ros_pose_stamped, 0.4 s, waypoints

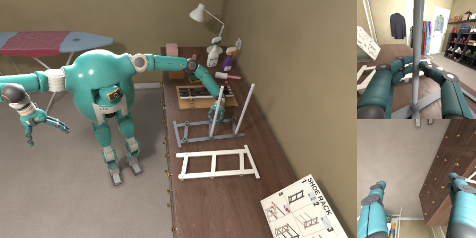R 395 -313 351, 11 13 -98, 2 99 14, 126, tips 0 -75 146, 12 74 147, -12 74 147. L 497 525 159, 71 -70 2, -70 -71 -1, 8, tips 0 12 143, 12 -13 146, -12 -13 146. Base. Camera 1172 -114 1105, -60 35 -72, 46 89 4
right_pose: {position: {x: 0.3951, y: -0.3127, z: 0.3512}, orientation: {x: 0.015, y: 0.996, z: 0.068, w: 0.054}}
right_gripper: {position: 0.1261}
right_thumb: {thumb_x: 0.0000, thumb_y: -0.0749, thumb_z: 0.1456}
right_index: {index_x: 0.0115, index_y: 0.0737, index_z: 0.1467}
right_middle: {middle_x: -0.0115, middle_y: 0.0737, middle_z: 0.1467}
left_pose: {position: {x: 0.4972, y: 0.5254, z: 0.1590}, orientation: {x: 0.645, y: -0.269, z: 0.664, w: 0.268}}
left_gripper: {position: 0.0080}
left_thumb: {thumb_x: 0.0000, thumb_y: 0.0121, thumb_z: 0.1434}
left_index: {index_x: 0.0115, index_y: -0.0132, index_z: 0.1461}
left_middle: {middle_x: -0.0115, middle_y: -0.0129, middle_z: 0.1458}
base: {forward: 0.0000, left: 0.0000, turn_left: 0.000}

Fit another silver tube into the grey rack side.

right_pose: {position: {x: 0.3951, y: -0.3126, z: 0.3509}, orientation: {x: 0.015, y: 0.996, z: 0.069, w: 0.059}}
right_index: {index_x: 0.0115, index_y: 0.0736, index_z: 0.1468}
right_middle: {middle_x: -0.0115, middle_y: 0.0736, middle_z: 0.1468}
left_pose: {position: {x: 0.4972, y: 0.5254, z: 0.1599}, orientation: {x: 0.644, y: -0.269, z: 0.664, w: 0.268}}
left_gripper: {position: 0.0161}
left_thumb: {thumb_x: 0.0000, thumb_y: 0.0172, thumb_z: 0.1433}
left_index: {index_x: 0.0115, index_y: -0.0177, index_z: 0.1459}
left_middle: {middle_x: -0.0115, middle_y: -0.0174, middle_z: 0.1455}
base: {forward: -0.0003, left: -0.0001, turn_left: 0.000}
